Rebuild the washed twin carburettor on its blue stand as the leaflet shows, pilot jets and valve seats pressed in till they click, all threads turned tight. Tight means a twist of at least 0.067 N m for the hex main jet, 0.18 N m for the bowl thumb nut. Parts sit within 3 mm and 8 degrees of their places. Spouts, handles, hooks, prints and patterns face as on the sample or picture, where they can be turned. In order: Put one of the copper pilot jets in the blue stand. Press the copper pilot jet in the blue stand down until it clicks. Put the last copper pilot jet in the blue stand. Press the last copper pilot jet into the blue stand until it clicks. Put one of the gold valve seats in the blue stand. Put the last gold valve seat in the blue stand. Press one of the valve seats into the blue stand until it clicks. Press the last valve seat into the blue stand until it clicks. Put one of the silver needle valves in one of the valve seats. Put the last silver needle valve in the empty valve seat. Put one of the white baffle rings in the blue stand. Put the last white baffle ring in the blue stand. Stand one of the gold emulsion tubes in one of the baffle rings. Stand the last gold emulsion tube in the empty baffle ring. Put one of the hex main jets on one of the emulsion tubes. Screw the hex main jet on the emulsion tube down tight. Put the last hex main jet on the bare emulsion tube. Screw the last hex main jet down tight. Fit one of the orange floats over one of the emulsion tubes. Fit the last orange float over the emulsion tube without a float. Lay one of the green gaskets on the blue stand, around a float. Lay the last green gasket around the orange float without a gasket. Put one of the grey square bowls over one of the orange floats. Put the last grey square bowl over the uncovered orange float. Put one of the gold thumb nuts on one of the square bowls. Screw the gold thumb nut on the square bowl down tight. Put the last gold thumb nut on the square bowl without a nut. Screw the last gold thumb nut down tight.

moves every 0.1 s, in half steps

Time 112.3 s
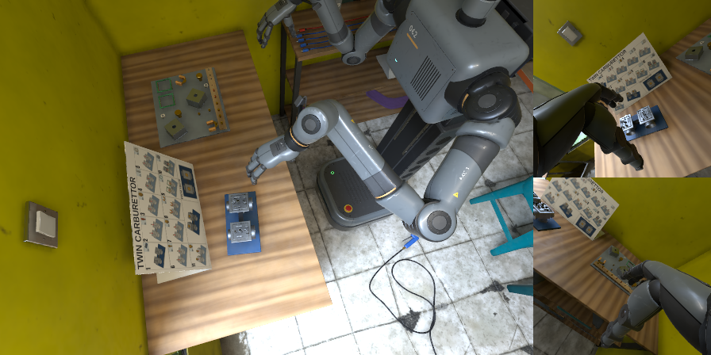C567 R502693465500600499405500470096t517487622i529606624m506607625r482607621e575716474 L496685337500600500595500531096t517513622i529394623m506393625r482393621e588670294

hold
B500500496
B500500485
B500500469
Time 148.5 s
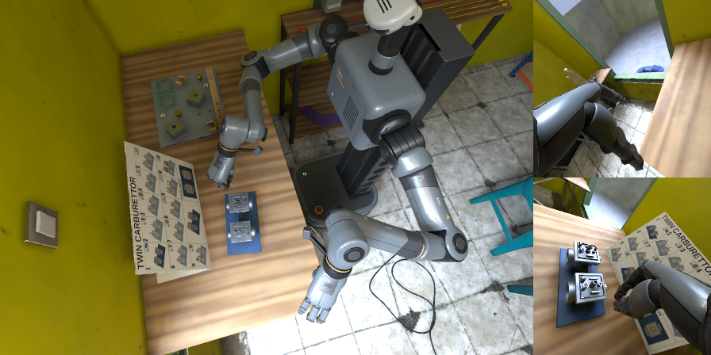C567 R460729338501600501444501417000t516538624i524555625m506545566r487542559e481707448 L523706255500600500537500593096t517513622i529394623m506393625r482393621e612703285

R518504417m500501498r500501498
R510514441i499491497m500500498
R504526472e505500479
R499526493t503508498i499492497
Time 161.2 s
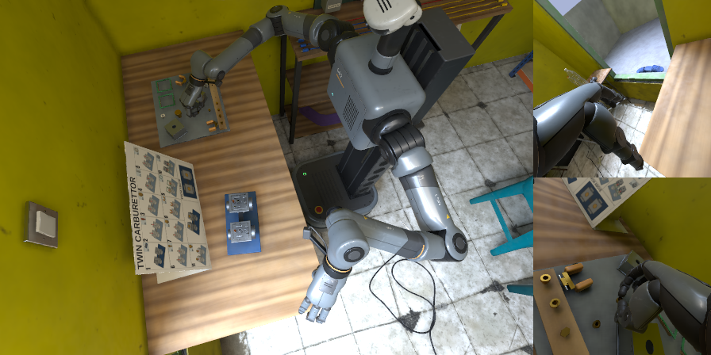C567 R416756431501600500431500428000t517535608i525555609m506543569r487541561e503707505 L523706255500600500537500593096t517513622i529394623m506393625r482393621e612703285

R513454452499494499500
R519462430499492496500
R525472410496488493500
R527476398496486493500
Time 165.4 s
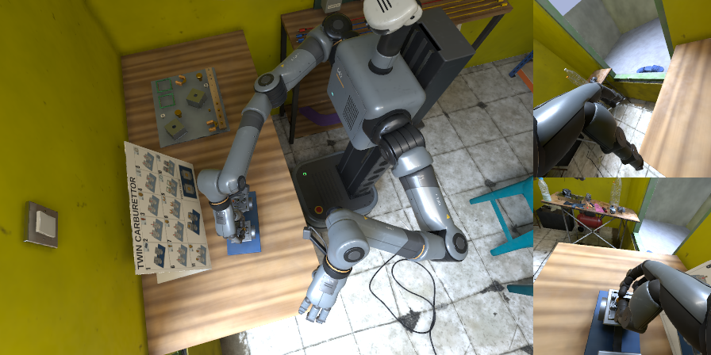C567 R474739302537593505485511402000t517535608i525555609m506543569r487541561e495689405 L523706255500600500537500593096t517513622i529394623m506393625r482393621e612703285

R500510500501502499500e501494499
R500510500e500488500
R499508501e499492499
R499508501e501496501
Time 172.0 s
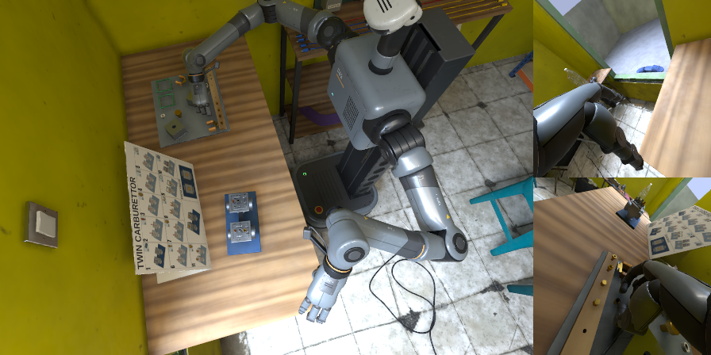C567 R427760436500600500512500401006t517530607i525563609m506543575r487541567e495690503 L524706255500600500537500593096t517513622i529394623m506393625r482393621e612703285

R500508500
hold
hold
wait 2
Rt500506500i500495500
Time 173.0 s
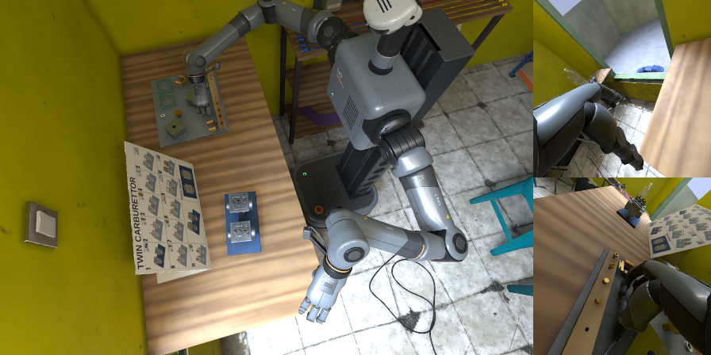C567 R427762436500600500512500401000t517536607i525557609m506543575r487541567e495690503 L523706255500600500537500593096t517513622i529394623m506393625r482393621e612703285

Rt500502500i500495500
Rt500500499i500499499r500500499
Rt501501498i500499498m500500498r500500497
Rt501504498i500497498m500500497
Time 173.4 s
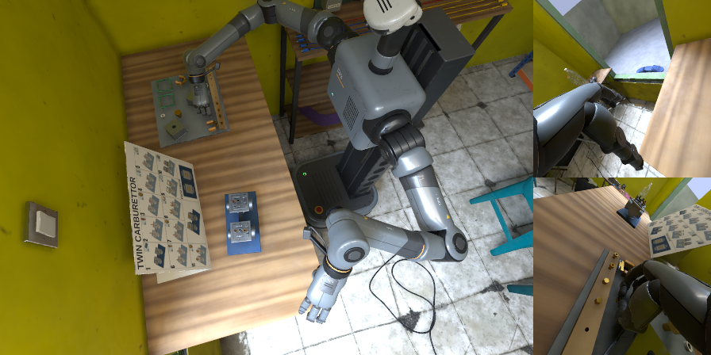C567 R427762436500600500512500401000t517535607i525555609m506543574r487541565e495690503 L523706255500600500537500593096t517513622i529394623m506393625r482393621e612703285

Rm500500497r500500497
Rt500503499m500500497r500500497
hold
Rm500500498
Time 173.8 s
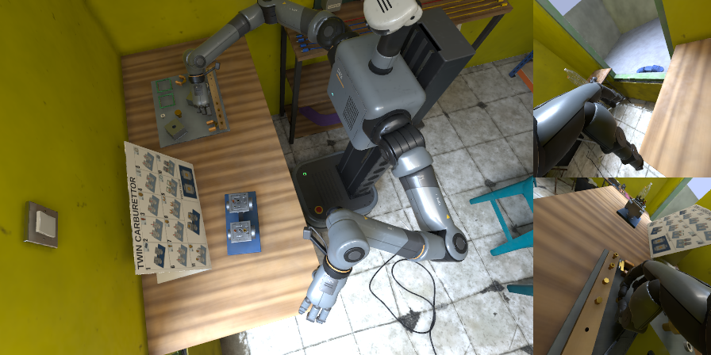C567 R427762436500600500512500401000t517535608i525555609m506543570r487541562e495690503 L523706255500600500537500593096t517513622i529394623m506393625r482393621e612703285

R500492500
R500476500
R503462492
R509454475501502499500
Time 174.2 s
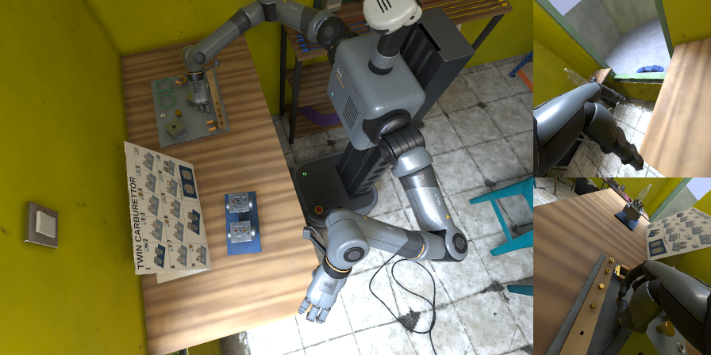C567 R428756435500600500511500401000t517535608i525555609m506543569r487541561e496689504 L523706255500600500537500593096t517513622i529394623m506393625r482393621e612703285

R517452454502504496500
R526460431502506496500
R532468412503508494500
R538474401503510492500e478494474
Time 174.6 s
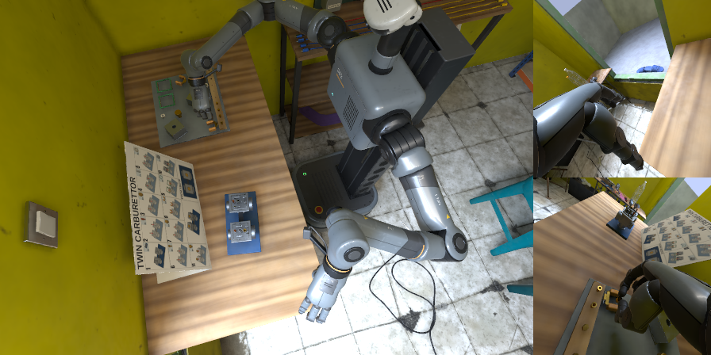C567 R434748419504600502506502400000t517535608i525555609m506543569r487541561e494686502 L523706255500600500537500593096t517513622i529394623m506393625r482393621e612703285

R540474391502510493500e473494465
R543478388502510493500e469498458
R546478383502512490500e465502448
R543478382502512490500e464502441
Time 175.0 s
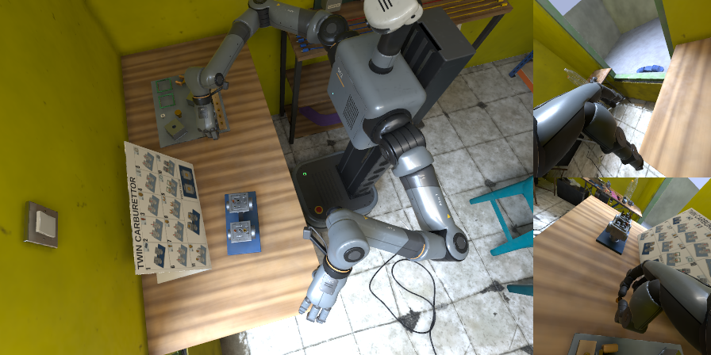C567 R444743394511599504498504400000t517535608i525555609m506543569r487541561e487686493 L523706255500600500537500593096t517513622i529394623m506393625r482393621e612703285

R543476380502512493500
R545478384502512493500
R545476384500510492500
R545478384502510490500e473496416
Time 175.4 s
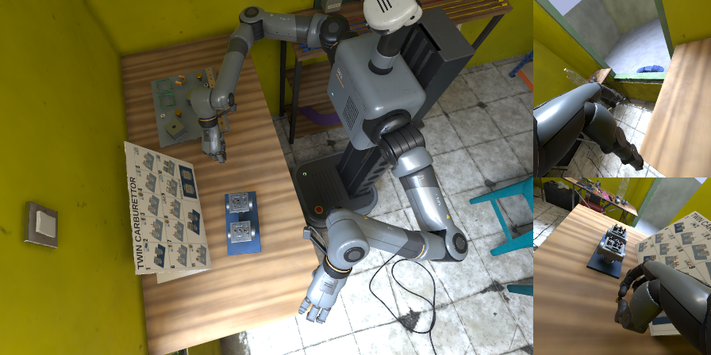C567 R454738369518598505490507401000t517535608i525555609m506543569r487541561e480686477 L523706255500600500537500593096t517513622i529394623m506393625r482393621e612703285

R543478385502512490500e477488412
R543478385500512492500
R542480389499510493500
R540482394500510494500
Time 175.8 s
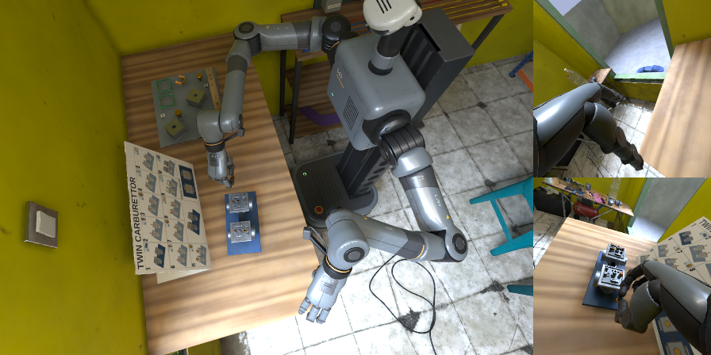C567 R464733344525597505483509402000t517535608i525555609m506543569r487541561e476685457 L523706255500600500537500593096t517513622i529394623m506393625r482393621e612703285

R537490405500510494500
R531500416499510493500
R522512438e507502441
R511524471499502499500
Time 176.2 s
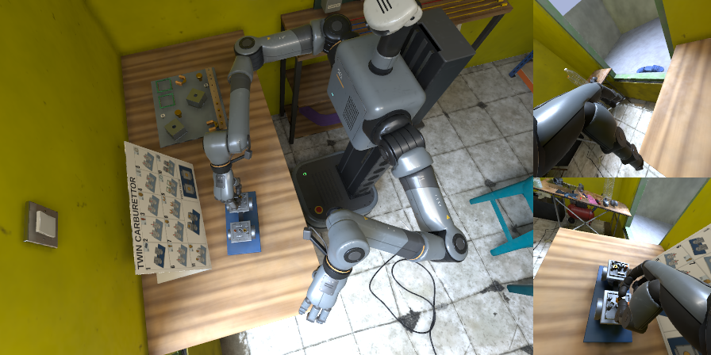C567 R470734328529596504478511403000t517535608i525555609m506543569r487541561e477685440 L524706255500600500537500593096t517513622i529394623m506393625r482393621e612703285

R503524492
R500514500
hold
hold
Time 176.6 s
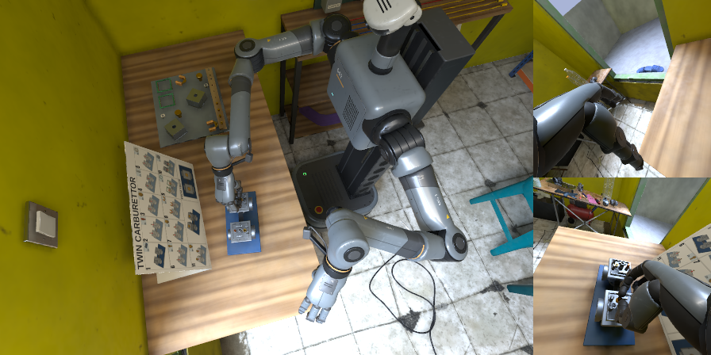C567 R470737327529596504478510403000t517535608i525555609m506543569r487541561e477686439 L523706255500600500537500593096t517513622i529394623m506393625r482393621e612703285

hold
hold
hold
R501502501501500499500
R501506501502500496500
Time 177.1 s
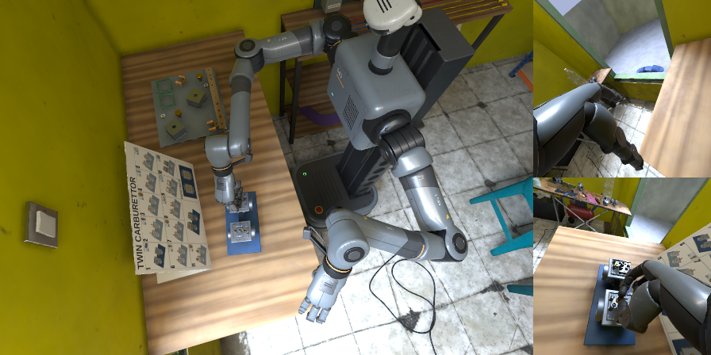C567 R470737328530595504478511403000t517535608i525555609m506543569r487541561e477686439 L523706255500600500537500593096t517513622i529394623m506393625r482393621e612703285

R501508501500500494500
R501510501
R499510501
R500510500
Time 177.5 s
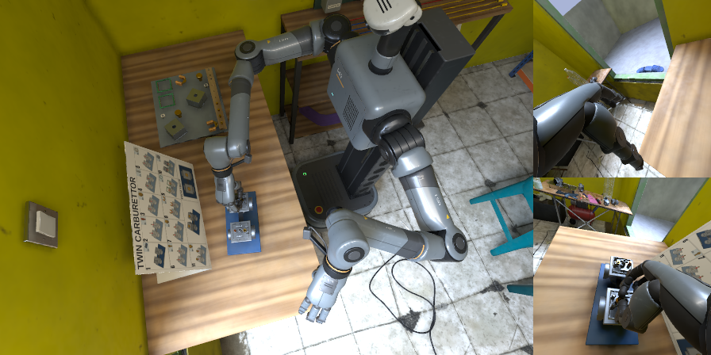C567 R471739328532595504478511403000t517535608i525555609m506543569r487541561e478688439 L523706255500600500537500593096t517513622i529394623m506393625r482393621e612703285

R500510500
R500510500501500499500
R500508500
R501508501
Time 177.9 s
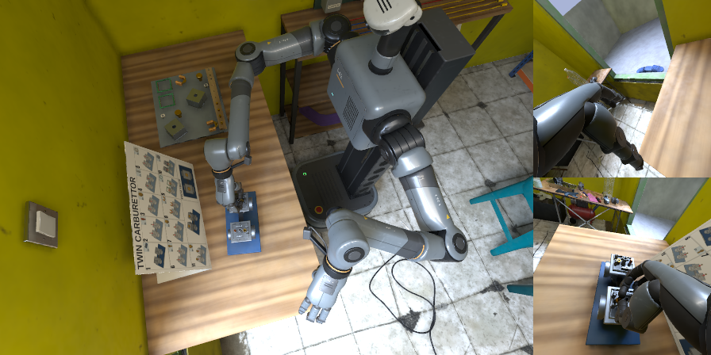C567 R471741328532595505478512403000t517535608i525555609m506543569r487541561e478689438 L523706255500600500537500593096t517513622i529394623m506393625r482393621e612703285

R501508501
R500506500
R500504500
hold
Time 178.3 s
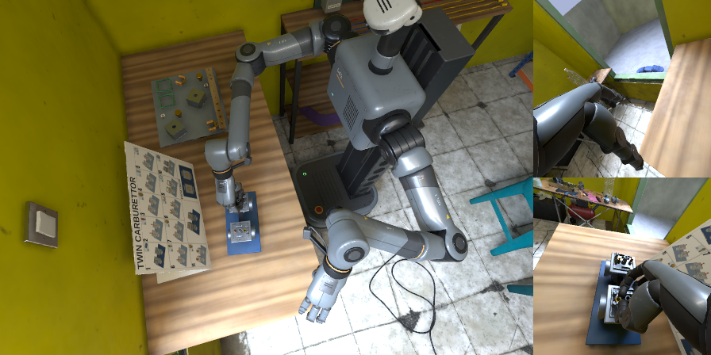C567 R471742328532595504478512403000t517535608i525554609m506543569r487541561e478690438 L523706255500600500537500593096t517513622i529394623m506393625r482393621e612703285

hold
hold
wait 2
Rt501502499i500499499
Rt501500500i500499500
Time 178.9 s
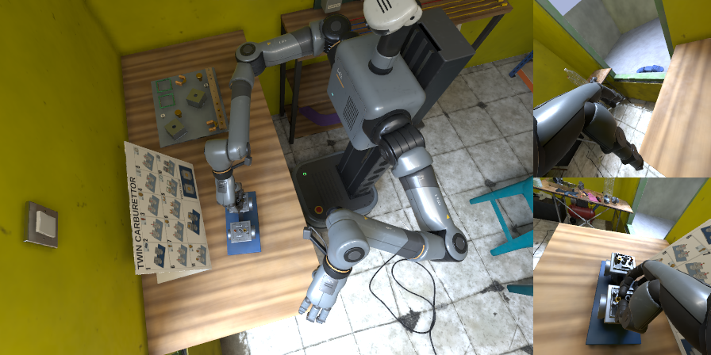C567 R471742328532595505478512403000t517535608i525555609m506543569r487541561e478690438 L523706255500600500537500593096t517513622i529394623m506393625r482393621e612703285

Rt500499500i500501500
Rt500498500i500502500
Rt499497500i500503500
Rt500497500i501505500m500500501r500500501
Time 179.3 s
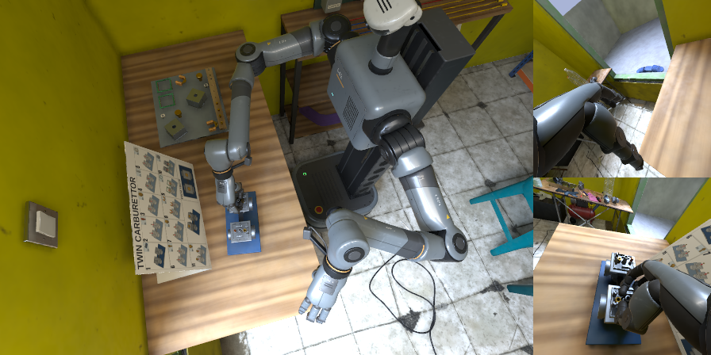C567 R471743328532595505478512403001t517532608i525557609m506543569r487541561e478690438 L523706255500600500537500593096t517513622i529394623m506393625r482393621e612703285

Rt500499500
hold
Rm500500501
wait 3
R500494500500500503500
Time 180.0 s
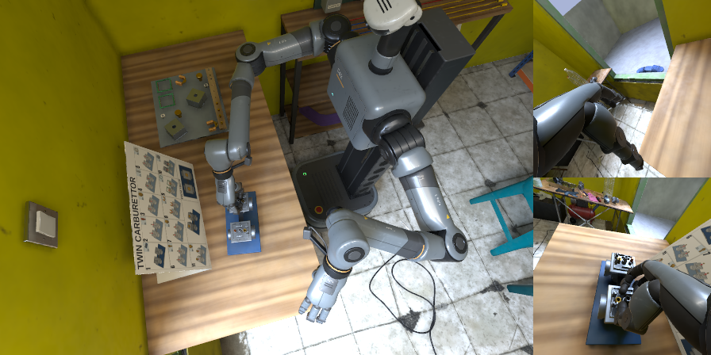C567 R471742328532595505478512403003t517532608i525560609m506543570r487541562e478690438 L523706255500600500537500593096t517513622i529394623m506393625r482393621e612703285

R500482500498500507500
R503470500498500518500m500500501r500500501
R504464502498500535500m500500503r500500503
R507466502495500541500r500500503
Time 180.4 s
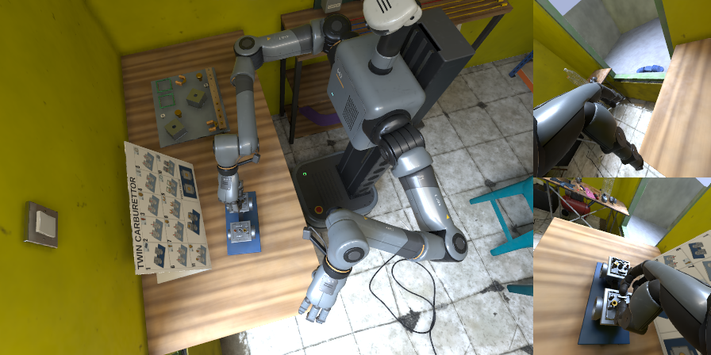C567 R470737328518598503477507403003t517532608i525560609m506543572r487540564e477685441 L523706255500600500537500593096t517513622i529394623m506393625r482393621e612703285

R507474502495500535500m500501503r500500503e495470515
R506486500496500523500
hold
hold
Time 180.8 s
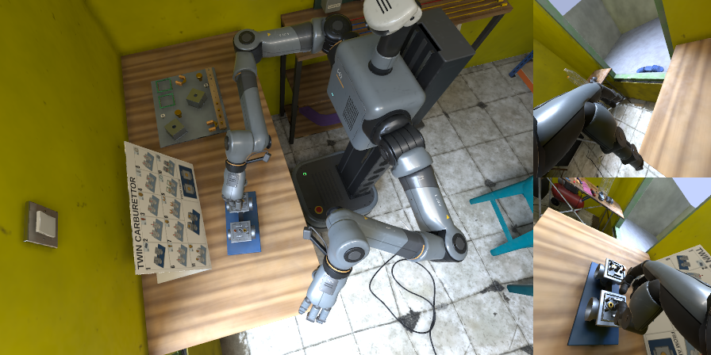C567 R471734328500600500476500403004t517532608i525560609m506544575r487540566e476681443 L523706255500600500537500593096t517513622i529394623m506393625r482393621e612704285

R497500500500500500500
hold
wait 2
Rt500499501i500502502
Rt500493507i501511511
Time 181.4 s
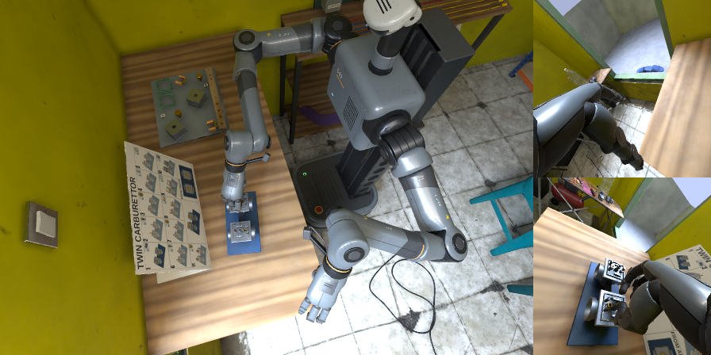C567 R471734328500600500476500403005t517531608i525562610m506544575r487540566e476681443 L523706255500600500537500593096t517513622i529394623m506393625r482393621e612704285

Rt500479515i502527517
Rt500467514i503537512
Rt501465507i503531503
Rt501476500i502517498
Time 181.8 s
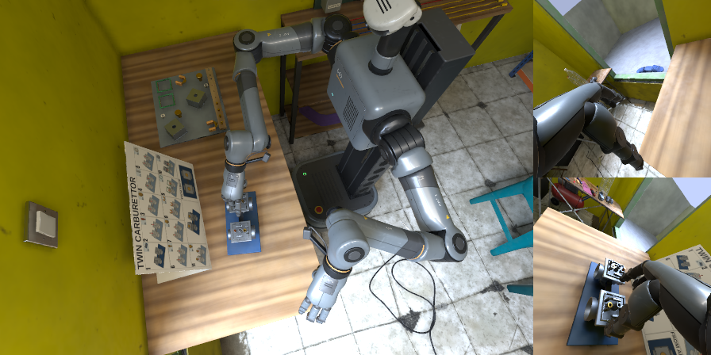C567 R471734328500600500476500403062t517494624i529602625m506544575r487541566e476681443 L523706255500600500537500593096t517513622i529394623m506393625r482393621e612704285

hold
hold
hold
Rt500499500
R503498506500502500500t500505501i499490501
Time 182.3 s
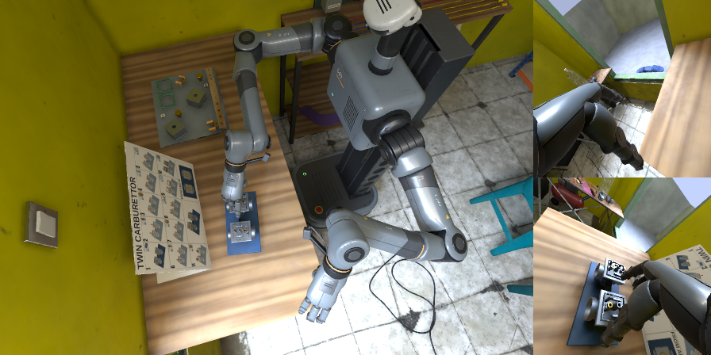C567 R471734328500600500476500403070t517488622i529605624m506544575r487541566e476681443 L523706255500600500537500593096t517513622i529394623m506393625r482393621e612704285

R505496514500508500500t500511501i499484501
R508494529500516500500t500514502i499486501
R513492543500524500500t500511501i499488500
R514494541500524500500i500495500
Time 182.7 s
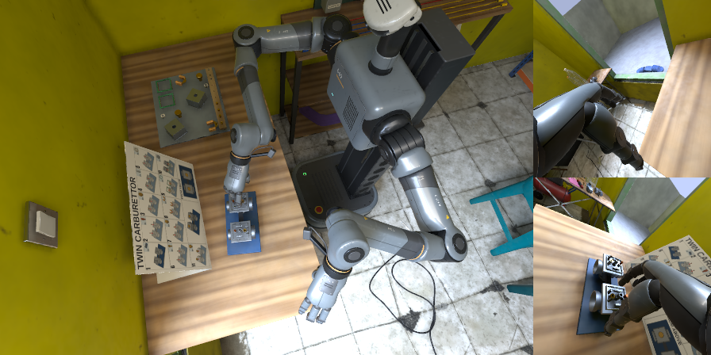C567 R473732335499600500462500407046t517503626i527586625m506544575r487541566e476681449 L523706255500600500537500593096t517513622i529394623m506393625r482393621e612704285

R510502529500516500500i500495500
R505508514t500503498i500498500
R501506504t500498499
Rt500501500i500495500m500500498r500500499
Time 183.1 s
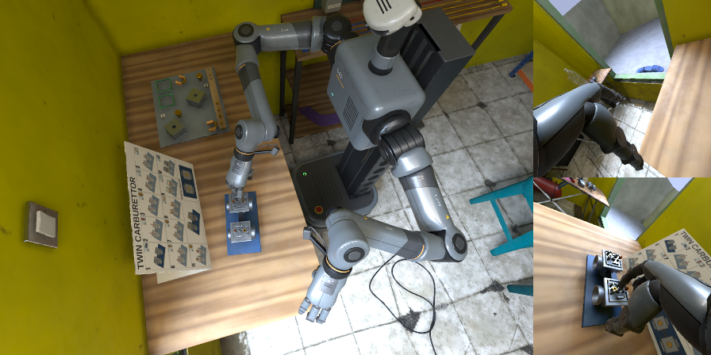C567 R474733338499600500458500409043t517504624i527583625m506544575r487541566e476682452 L523706255500600500537500593096t517513622i529394623m506393625r482393621e612704285

R501500499500500500500t499501500i500499500m500499500r500500501
Rt499504500i500501500m500500501
Rm500500501r500500501
Rt500503500
Rt501500500i500498500r500500499
Rt501502500i500496500m500500498r500500497
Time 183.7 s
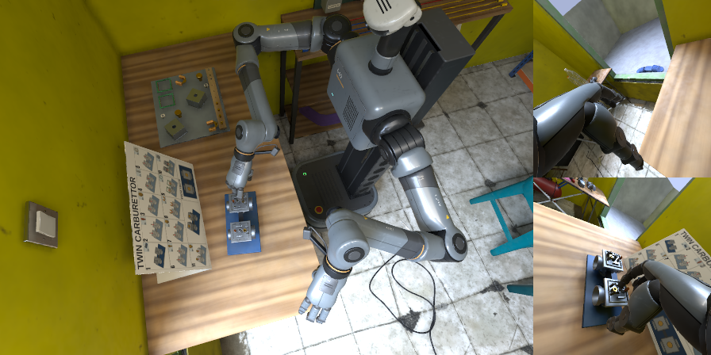C567 R474733337499600500458500409039t517508624i527583625m506544575r487541567e476682452 L523706255500600500537500593096t517513622i529394623m506393625r482393621e612704285

R500504503t500499500i500499500m500499500r500500499
R500512503t499502500i500502500m500500501r500500501
R500518503m500500501
R501520501t500502500
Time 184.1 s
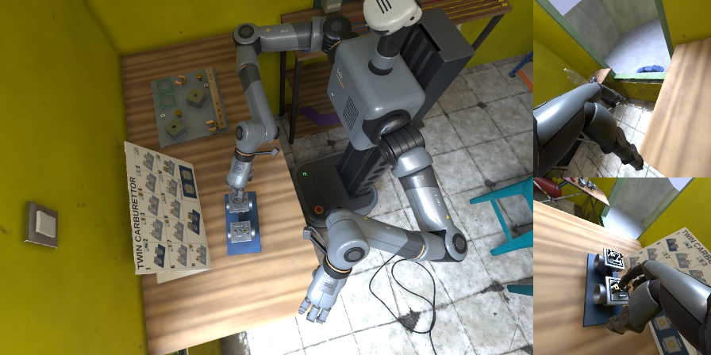C567 R474735338499600500458500409038t516509624i527582625m506544575r487540567e476683452 L523706255500600500537500593096t517513622i529394623m506393625r482393621e612704285

R501518501
R501514501
R499512501
R500516503
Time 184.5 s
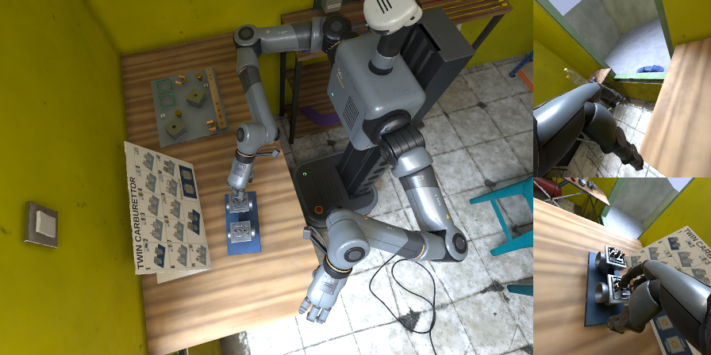C567 R474738338499600499458499409037t517510624i527583625m506544575r487541567e476685452 L524706255500600500537500593096t517513622i529394623m506393625r482393621e612703285

R500516503
hold
hold
R500520503
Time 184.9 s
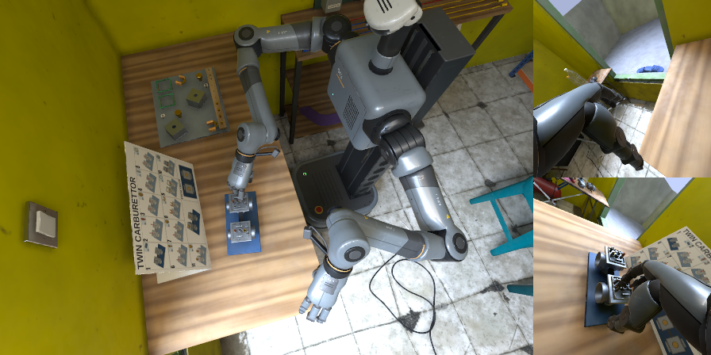C567 R474738338499600498458497409038t517510624i527584625m506544575r487541567e476685453 L524706255500600500537500593096t517513622i529394623m506393625r482393621e612704285

R500524503
hold
Ri500499501
R500522503
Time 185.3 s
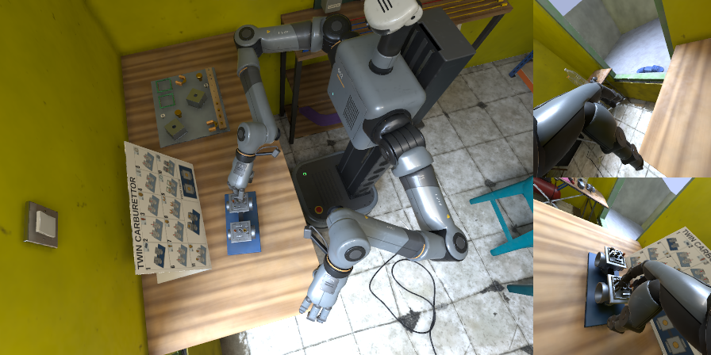C567 R474738338498600497458496409037t517510624i527583625m506544575r487541567e476686453 L524706256500600500538500593096t517513622i529394623m506393625r482393621e612704285

Ri500499501
R500520503
R500510503
R500498500506500497500
R502480484503500500500i500498500e499478482
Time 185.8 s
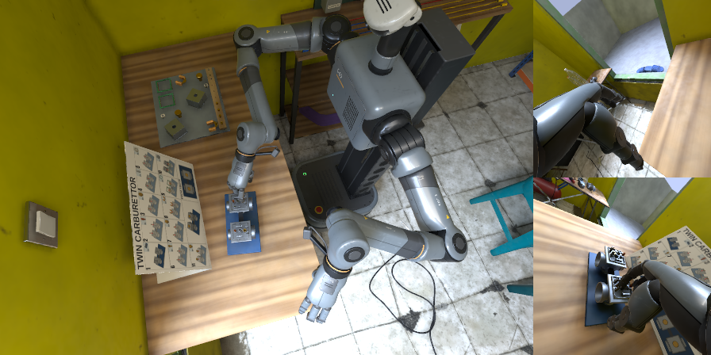C567 R474737338499600498458498409037t517510624i527583626m506544575r487541567e476685453 L523707255500600500537500593096t517513622i529394623m506393625r482393621e612704285

R504464466i500498500
R509466439500500500500
R510480414501500499500i500501500
R510492408
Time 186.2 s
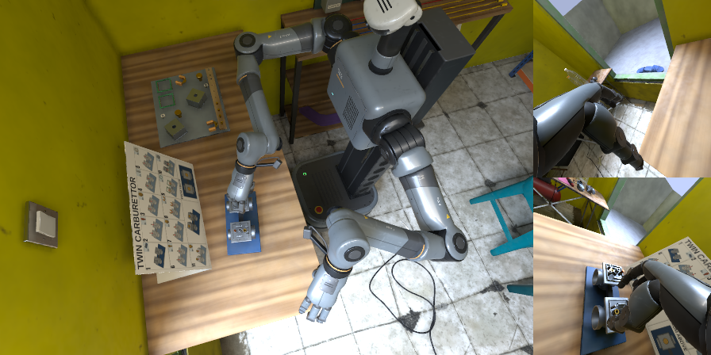C567 R476732323500600499458499409037t517510624i527582625m506544575r487541567e477682440 L524706255500600500537500593096t517513622i529394623m506393625r482393621e612703285

R508498415503500500500
R506506442
R504510469
R500506489
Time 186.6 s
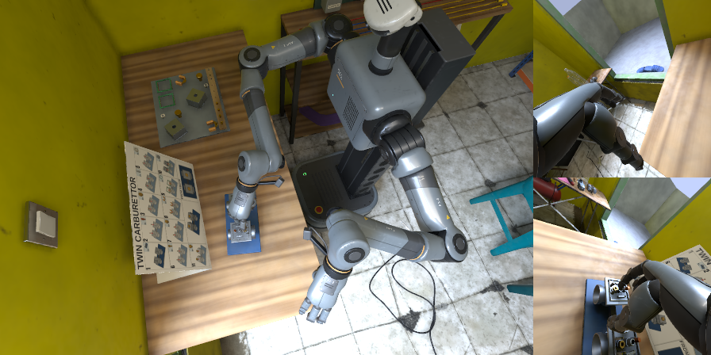C567 R477733312500600500458500409037t517510624i527582625m506544575r487541567e481682427 L524706255500600500537500593096t517513622i529394623m506393625r482393621e612703285

hold
R499500501500500500500
Re500492503
hold
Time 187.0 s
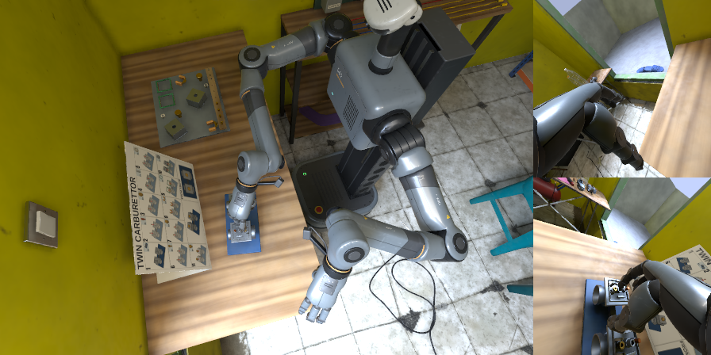C567 R477733312500600500458500409037t517510624i527582625m506544575r487541567e481682426 L523706255500600500537500593096t517513622i529394623m506393625r482393621e612703285

hold
hold
hold
R501510499
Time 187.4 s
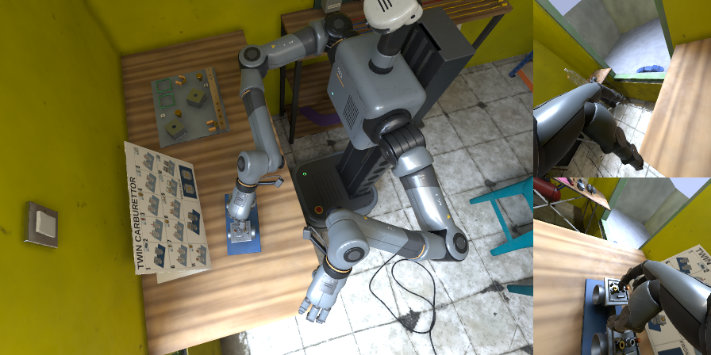C567 R477733312500600500458500409037t517510624i527582625m506544575r487541567e481681426 L523706255500600500537500593096t517513622i529394623m506393625r482393621e612703285

R501520499
R500524500
R499522501
R500518503
